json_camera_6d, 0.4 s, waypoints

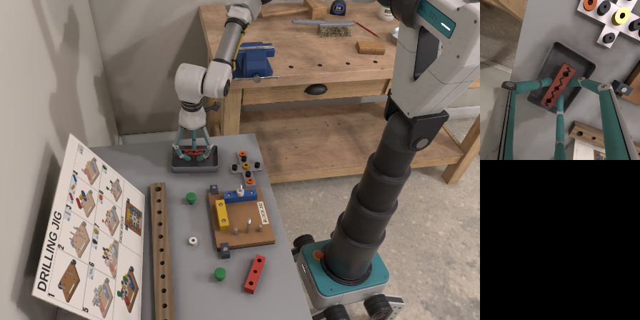R -147 -14 1271, -6 68 73, 5 73 -68, 27, tips 0 -24 199, 15 10 198, -15 9 198. Camera 944, 5 -70 -72
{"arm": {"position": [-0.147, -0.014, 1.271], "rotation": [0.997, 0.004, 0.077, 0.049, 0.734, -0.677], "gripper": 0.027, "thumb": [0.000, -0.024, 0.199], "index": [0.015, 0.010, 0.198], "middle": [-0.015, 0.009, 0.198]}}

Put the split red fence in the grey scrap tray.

{"arm": {"position": [-0.149, -0.003, 1.286], "rotation": [0.997, 0.005, 0.077, 0.049, 0.734, -0.677], "gripper": 0.012, "thumb": [0.000, -0.012, 0.196], "index": [0.013, 0.002, 0.196], "middle": [-0.014, 0.002, 0.196]}}
